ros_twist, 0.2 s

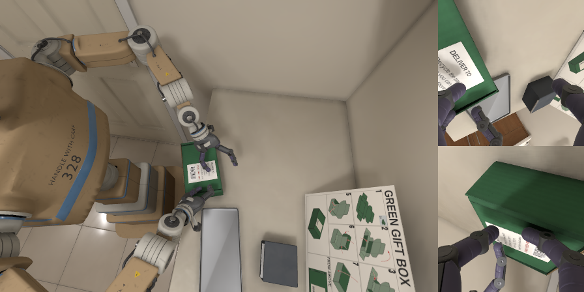R 461 -105 935, 33 61 -72, -91 0 -41, 25, tips 0 -22 146, 0 20 146. L 532 -32 968, 40 -50 -77, 88 -1 47, 98, tips 0 55 146, 0 -60 146. Base. Camera 538 -268 1670, -1 41 -91, 100 -6 -4

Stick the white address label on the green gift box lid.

right_twist: {linear: {x: 0.000, y: -0.003, z: 0.000}, angular: {x: 0.00, y: 0.00, z: 0.00}}
right_gripper: {position: 0.030}
right_thumb: {thumb_x: 0.000, thumb_y: 0.000, thumb_z: 0.000}
right_index: {index_x: 0.000, index_y: 0.005, index_z: 0.002}
left_twist: {linear: {x: 0.146, y: -0.081, z: -0.035}, angular: {x: 0.00, y: 0.00, z: 0.00}}
left_gripper: {position: 0.093}
left_thumb: {thumb_x: 0.000, thumb_y: 0.000, thumb_z: 0.000}
left_index: {index_x: 0.000, index_y: 0.005, index_z: -0.001}
cmd_vel: {linear: {x: 0.000, y: 0.000}, angular: {z: 0.00}}
